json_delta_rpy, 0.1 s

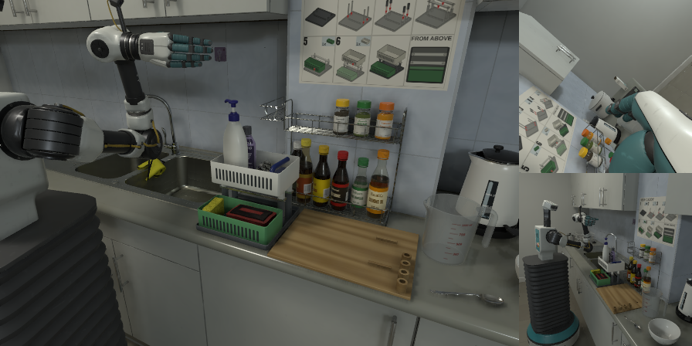R 304 -395 1362, 72 -68 -9, -69 -73 0, 96, tips 15 -14 122, 21 104 125, 4 108 124, -12 109 121, -28 107 101. Base. Camera -498 -775 1376, 89 25 -38, 26 -96 -1

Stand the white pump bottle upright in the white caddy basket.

{"arm": {"position": {"x": 0.0, "y": 0.4, "z": -0.3}}}
